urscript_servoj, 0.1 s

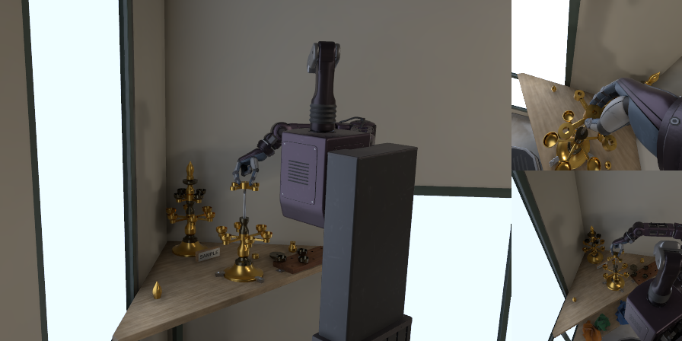R joints 94 63 -93 115 99 -48 24, 459 -122 316, -20 31 -93, 84 54 0, 22, tips 13 22 104, 20 56 105, 5 57 105, -8 36 47, -18 35 43. Torso joints 804. Base. Camera -804 1033 704, 71 -68 -20, -69 -73 2
servoj([1.6473, 1.1029, -1.6213, 2.0073, 1.7250, -0.8428, 0.4144])
rq_move(185)
set_thumb([0.013, 0.022, 0.104])
set_index([0.020, 0.056, 0.105])
set_middle([0.005, 0.057, 0.105])
set_ring([-0.008, 0.036, 0.047])
set_little([-0.018, 0.035, 0.043])
set_torso([0.804])
set_base([0.000, 0.000, 0.0000])

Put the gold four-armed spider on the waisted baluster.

servoj([1.6371, 1.1019, -1.6253, 2.0060, 1.7236, -0.8335, 0.4019])
rq_move(232)
set_thumb([0.016, 0.047, 0.094])
set_index([0.018, 0.042, 0.101])
set_middle([0.005, 0.044, 0.100])
set_ring([-0.008, 0.035, 0.047])
set_little([-0.018, 0.034, 0.043])
set_base([0.000, 0.000, 0.0004])
